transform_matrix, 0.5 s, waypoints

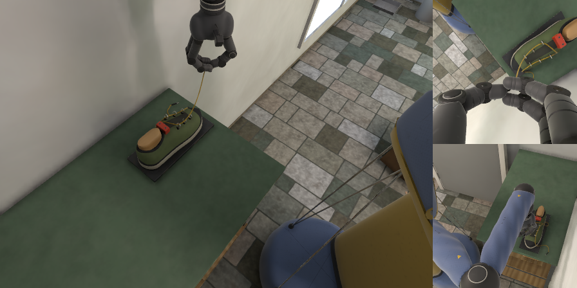R 597 -398 253, 0 0 -100, 98 21 0, 0, tips 0 -8 158, 15 6 159, -15 7 160. Base. Camera 585 218 792, -2 -54 -84, -100 -4 5
matrix: -0.210 0.978 -0.004 0.597 0.978 0.210 0.000 -0.398 0.001 -0.004 -1.000 0.253; gripper: 0.000; thumb: 0.000 -0.008 0.158; index: 0.015 0.006 0.159; middle: -0.015 0.007 0.160
base: 0.000 0.000 0.000

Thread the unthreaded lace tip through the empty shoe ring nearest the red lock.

matrix: -0.124 0.992 0.006 0.695 0.992 0.124 0.003 -0.354 0.002 0.007 -1.000 0.293; thumb: 0.000 -0.006 0.156; index: 0.015 0.004 0.158; middle: -0.015 0.005 0.159
base: 0.000 0.000 0.001
